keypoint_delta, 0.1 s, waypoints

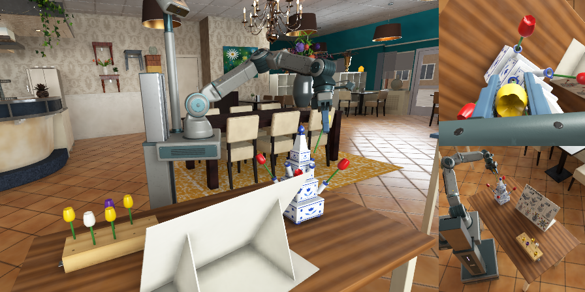R 380 170 872, -2 95 -32, -36 -30 -88, 28. Base. Camera 487, -1 24 97, 100 4 0

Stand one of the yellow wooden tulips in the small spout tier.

R486532498497497492504503509 B500500500
